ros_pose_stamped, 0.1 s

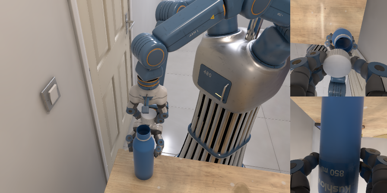R 639 110 137, 67 65 -37, -70 72 0, 65, tips 0 -43 115, 15 44 117, -16 45 117. L 629 117 308, 0 0 -100, 79 -61 0, 38, tips 0 31 115, 15 -29 117, -16 -31 117. Camera 923 526 811, -43 -62 -65, -82 57 0
right_pose: {position: {x: 0.6393, y: 0.1100, z: 0.1369}, orientation: {x: -0.313, y: 0.767, z: 0.209, w: 0.520}}
right_gripper: {position: 0.0648}
right_thumb: {thumb_x: 0.0000, thumb_y: -0.0430, thumb_z: 0.1153}
right_index: {index_x: 0.0148, index_y: 0.0440, index_z: 0.1172}
right_middle: {middle_x: -0.0160, middle_y: 0.0447, middle_z: 0.1173}
left_pose: {position: {x: 0.6289, y: 0.1166, z: 0.3082}, orientation: {x: -0.897, y: -0.443, z: 0.000, w: 0.001}}
left_gripper: {position: 0.0381}
left_thumb: {thumb_x: 0.0000, thumb_y: 0.0306, thumb_z: 0.1146}
left_index: {index_x: 0.0153, index_y: -0.0294, index_z: 0.1169}
left_middle: {middle_x: -0.0159, middle_y: -0.0307, middle_z: 0.1170}

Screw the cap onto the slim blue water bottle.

right_pose: {position: {x: 0.6393, y: 0.1101, z: 0.1347}, orientation: {x: -0.313, y: 0.768, z: 0.209, w: 0.518}}
right_gripper: {position: 0.0502}
right_thumb: {thumb_x: 0.0000, thumb_y: -0.0169, thumb_z: 0.1067}
right_index: {index_x: 0.0159, index_y: 0.0210, index_z: 0.1112}
right_middle: {middle_x: -0.0140, middle_y: 0.0207, middle_z: 0.1113}
left_pose: {position: {x: 0.6351, y: 0.1043, z: 0.3060}, orientation: {x: -0.897, y: -0.443, z: 0.000, w: 0.000}}
left_gripper: {position: 0.0231}
left_thumb: {thumb_x: 0.0000, thumb_y: 0.0098, thumb_z: 0.1036}
left_index: {index_x: 0.0140, index_y: -0.0105, index_z: 0.1084}
left_middle: {middle_x: -0.0136, middle_y: -0.0108, middle_z: 0.1084}
